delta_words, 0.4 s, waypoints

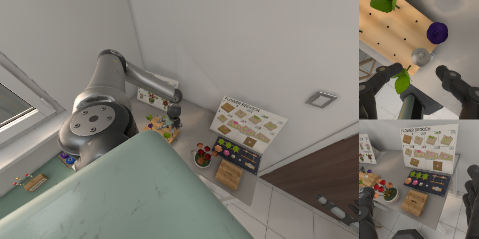R 473 423 22, -4 44 90, 97 25 -7, 126, tips 0 -75 145, 23 74 147, 0 74 147, -23 74 147. L -52 695 474, -10 98 20, 99 11 -2, 47, tips 0 33 144, 23 -103 129, 0 -31 147, -23 -98 133. Base. Head 49 52. Camera 865, 0 79 61, 100 0 0

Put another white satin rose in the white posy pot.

R right 0 tipaway 0 L left 3 down 5 away 7 tipaway 1 cw 1 tipleft 1 open 1t500500500i500500500m500500500r500496496 B500500500 E499499
